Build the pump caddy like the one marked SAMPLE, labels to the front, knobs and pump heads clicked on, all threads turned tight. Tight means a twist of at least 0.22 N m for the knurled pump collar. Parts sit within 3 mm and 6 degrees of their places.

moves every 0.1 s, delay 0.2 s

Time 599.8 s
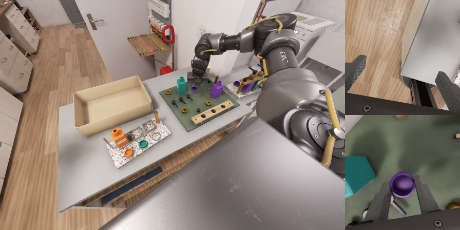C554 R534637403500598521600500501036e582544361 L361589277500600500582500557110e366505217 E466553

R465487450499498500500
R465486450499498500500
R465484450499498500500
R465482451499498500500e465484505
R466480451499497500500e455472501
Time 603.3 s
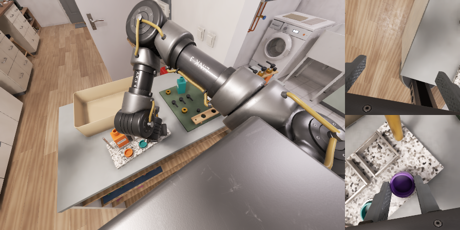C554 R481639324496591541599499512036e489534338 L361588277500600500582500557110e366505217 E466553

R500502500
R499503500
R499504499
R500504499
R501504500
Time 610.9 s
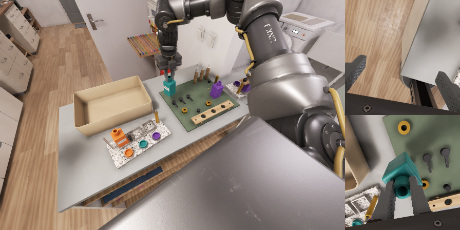C554 R496606385500600500590500544022e550519360 L361589277500600500582500557110e366505217 E466553

R477479468500479500500
R478482470500481500500
R480486472499483500500
R481490474499483500500
R481492473499481500500e486489492
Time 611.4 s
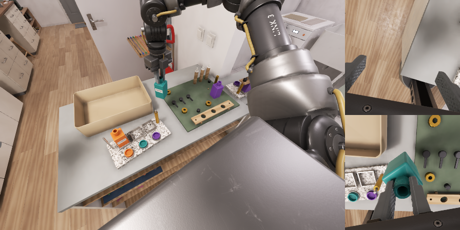C554 R486597371500600501570499572022e544511356 L361589277500600500582500557110e366505217 E466553

R481494472500480500500e484489491
R479495470500479500500e482490491
R478497469500480500500
R477500468500480500500
R478507469500479500500
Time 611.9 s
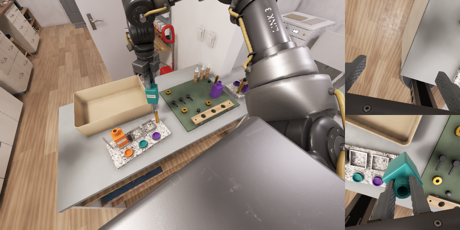C554 R476593357500600500543500590022e536506352 L361588277500600500582500557110e366505217 E466553

R478513469499479501500
R479519470499480500500
R479523470500480500500
R478527469500479500500
R478529469500479501500
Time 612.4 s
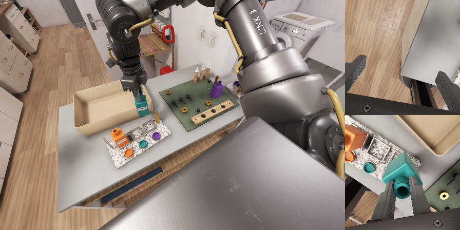C554 R465599342500600500510500599022e525507349 L361588277500600500582500557110e366505217 E466553

R479530470500480501500e467514491
R481529473500482500500
R487527482500488500500
R494523491
R499514498
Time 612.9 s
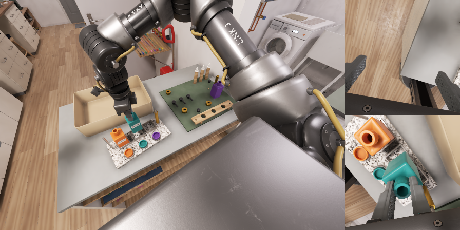C554 R455613328500600500477500597022e509513346 L361588277500600500582500557110e366505217 E466553

R501506500
hold
hold
hold
hold
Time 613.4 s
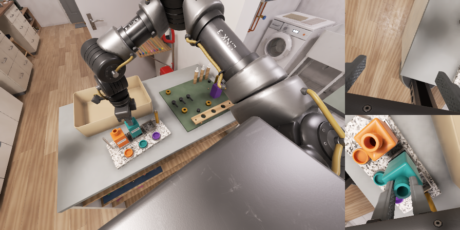C554 R455618327500600500475500597022e505518346 L361588277500600500582500557110e366505216 E466553

R500500501500499500500
R501501501
R501502500500499500500
R501503499
R500504499
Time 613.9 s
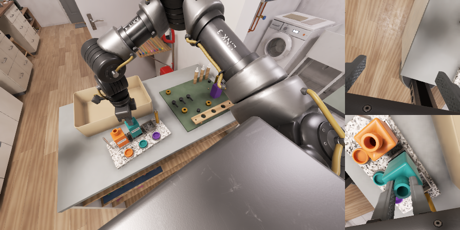C554 R455618327500600500474500597022e506518346 L361588277500600500582500557110e366505217 E466553

R500505500
R500505500
R500505500
R500505500
R500506500
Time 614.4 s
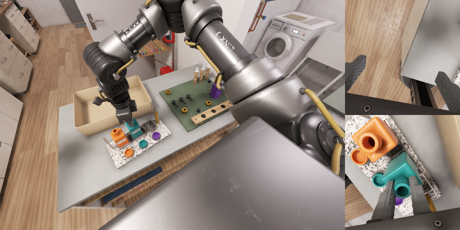C554 R455620327500600500474500597022e505519346 L361588277500600500582500557110e366505217 E466553

R500506500
R500506500
R500506500
hold
hold
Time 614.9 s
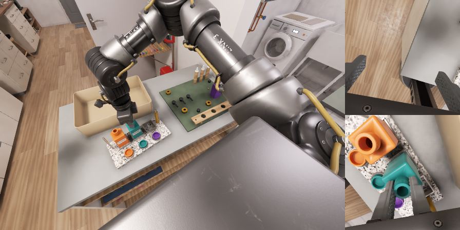C554 R455623327500600500474500597022e504521346 L361588277500600500582500557110e366505217 E466553

hold
R500501500500500500514
hold
hold
hold
R501494500
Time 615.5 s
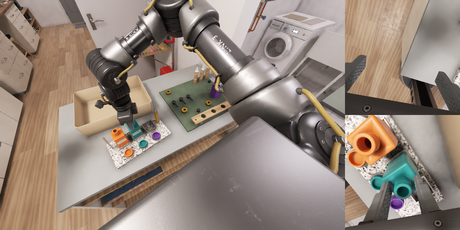C554 R455624327500600500474500597036e504522347 L361588277500600500582500557110e366505217 E466553

R502484501
R509478507500501501500
R520479516500504501500
R533486526499506502500
R541494533499508502500
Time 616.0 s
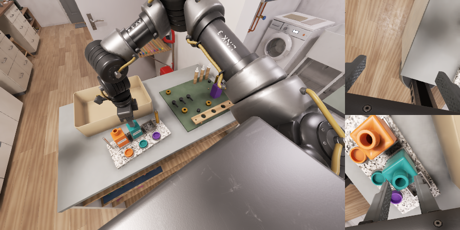C554 R457618329499600500475500597036e507519347 L361589277500600500582500557110e366505217 E466553

R546499537499509502500e554498520
R546501538500509502500e554499517
R545500536500508502500e555501514
R545501535500508502500e555504511
R546500536500509502500
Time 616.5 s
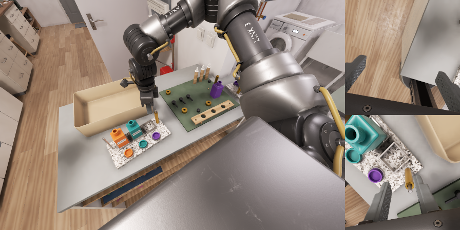C554 R476616345496600500488500599036e530517356 L361589277500600500582500557110e365505216 E466553

R545500537500509502500e557511507
R546501537500509502500e557518506
R546501537500509502500e555517502
R546501537500509502500
R545501537500508502500e548517496
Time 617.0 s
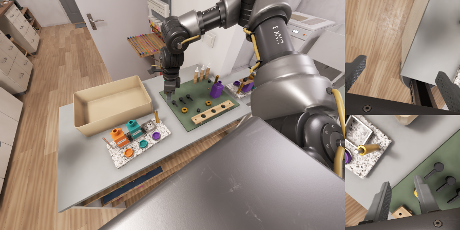C554 R498616363492600500503500600036e558521360 L361588277500600500582500557110e366505217 E466553

R545501537501508502500e545517494
R545501537501509502500
R546500537501509502500
R546500537501509502500
R545501537501509501500
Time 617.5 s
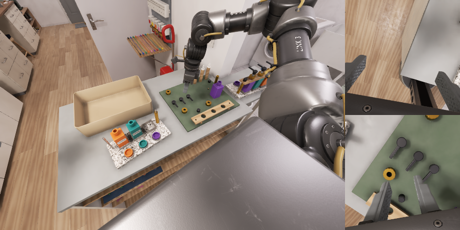C554 R520617381488599502517500598036e581529358 L361589277500600500582500557110e366505217 E466553

R545501537501509501500
R545500537501509502500
R545500537501508502500
R546500538501509502500
R546501537501509502500
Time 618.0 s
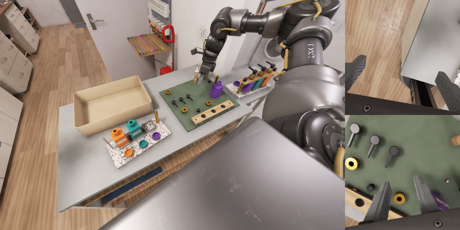C554 R542617399485599505532500595036e594533354 L361588277500600500582500557110e366505217 E466553

R545501537501509502500
R545501537502509501500
R543501535502508501500
R539500533502507501500
R530503525501506501500e483510510
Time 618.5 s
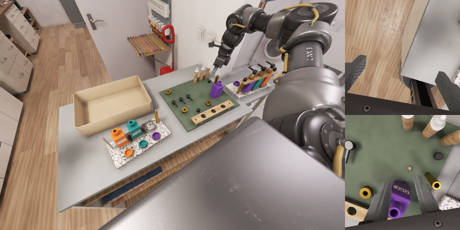C554 R564617417482598508545501589036e596537354 L361588277500600500582500557110e366505217 E466553

R517508515
R507511506
hold
hold
hold
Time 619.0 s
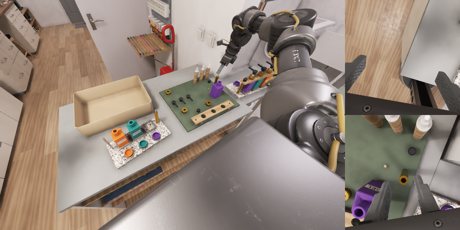C554 R575620426482598510551501586036e591541357 L361589277500600500582500557110e366505216 E466553

hold
R499509501500501500500
R499519501
R499529500500501499500
R500532500e501520502
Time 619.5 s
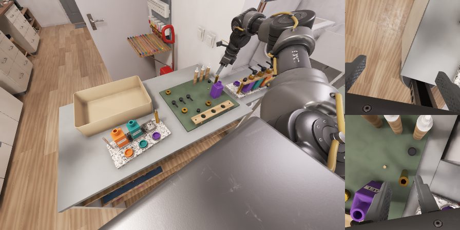C554 R575623426482598510552500586036e591541358 L361589277500600500582500557110e366505217 E466553

R500527500e501519501
R501519499e502513500 Le501500500
R500508500
R500502500
hold
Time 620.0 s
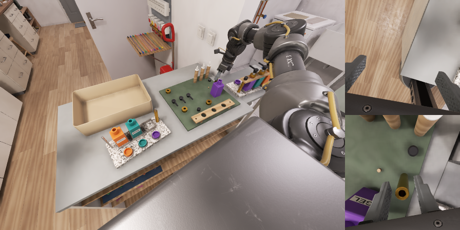C554 R575633426483598511552500585036e590548358 L361587277500600500582500557110e366504216 E466553

R499500499501500500464
hold
hold
R501499500
hold
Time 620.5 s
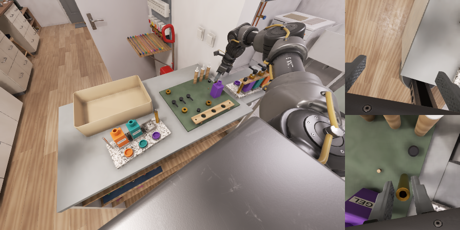C554 R575634426483598511552499585021e591549358 L361588277500600500582500557110e366504217 E466553

hold
R500498500
R500489500
R499479499
R493475494500499500500
R484477487500497500500
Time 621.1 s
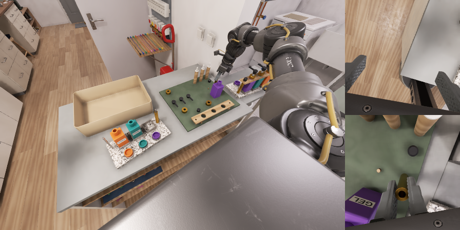C554 R575633426483598511552499585017e591548358 L361588277500600500582500557110e366504216 E466553

R471482477500495500500
R461485469500493500500
R454486463499492501500
R453486462499492501500
R452486461499491501500
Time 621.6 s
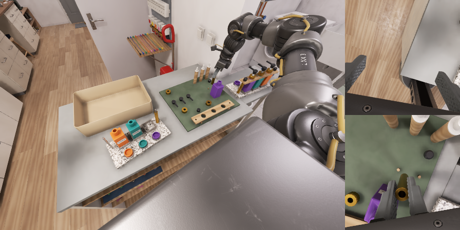C554 R565624418482598511547499588017e597543354 L361588277500600500582500557110e366504216 E466553

R453486462500491500500
R453486463500491500500
R452485462499492500500e489489505
R452485462499492500500e485488507
R452485462499491500500e481486508
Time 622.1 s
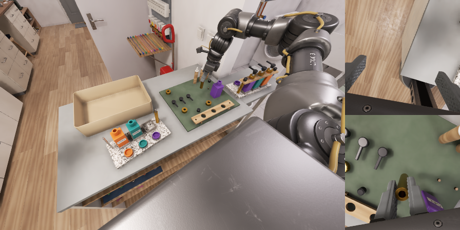C554 R543617400481598508534499594017e599541353 L361588277500600500582500557110e366504217 E466553

R452485462499491501500e477483508
R453484462499491501500e473480508
R454484462499491500500e471479508
R454484463500492500500
R453485463500492500500
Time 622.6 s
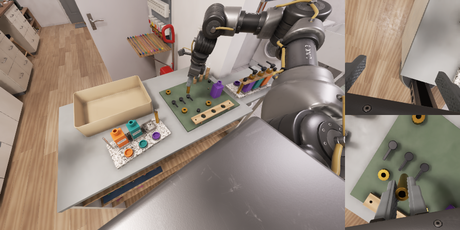C554 R520610382480598505520499598017e590534356 L361588277500600500582500557110e366505217 E466553

R453486462500492500500
R453488462499491500500
R453489462499491501500
R452490462499491501500e454486503
R453492462500491500500e450484500
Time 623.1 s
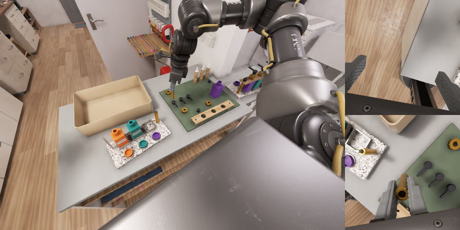C554 R498604364480598502506499600017e572526360 L361588277500600500582500557110e366504217 E466553

R453492462500491500500
R453492461500491500500
R453492461500492501500
R452494461500492501500
R453496462500492500500
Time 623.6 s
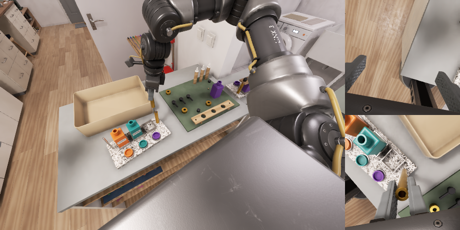C554 R475600345480598499491500600017e548520360 L361588277500600500582500557110e366505217 E466553

R453498462500491500500e445493483
R452498461500491500500
R452499462500491501500
R452499461500491501500
R455500463500491500500
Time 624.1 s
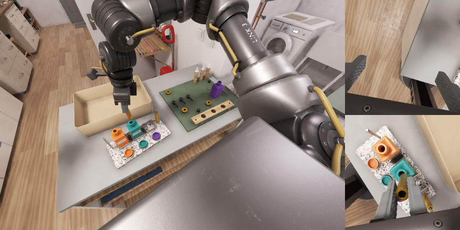C554 R452598326480598496477500597017e521517353 L361589277500600500582500557110e366505217 E466553

R459500466500492500500
R466502472500494501500
R479508483500496501500
R491514492
R499512499
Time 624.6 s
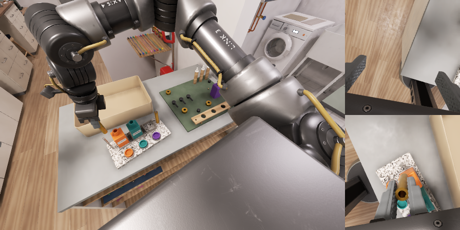C554 R431598309481598493464500593017e499517341 L361589277500600500582500557110e366505217 E466553

hold
hold
hold
hold
hold
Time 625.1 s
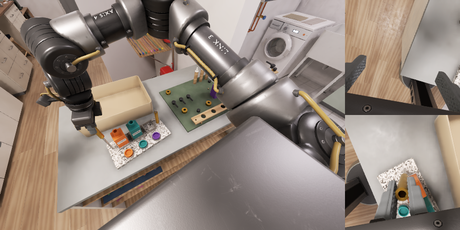C554 R428603307480598493463500593017e495520339 L361589277500600500582500557110e366505216 E466553

hold
R500501500
R499502500499500500500
R499503499
R500504500
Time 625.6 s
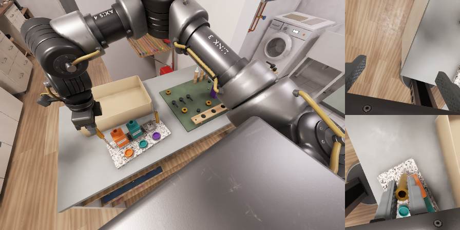C554 R428603307481598493463500593017e495520339 L361589277500600500582500557110e366505217 E466553

R501504500
R501504500
R501504500
R500504500
R500504500
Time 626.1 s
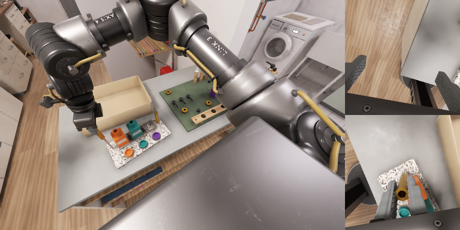C554 R428605307481598492463500593017e495522340 L361589277500600500582500557110e366505217 E466553

R500503500
R500502500
hold
hold
hold
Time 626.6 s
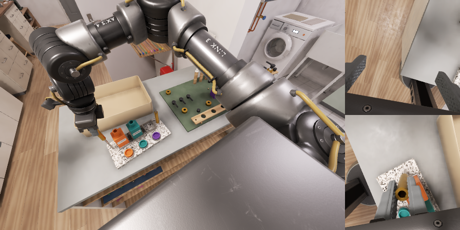C554 R428607307481598492463500593017e495523340 L361589277500600500582500557110e366505217 E466553

R500509500
R500518500
R500529500e494516501
R500533500
R500537500
R500537500
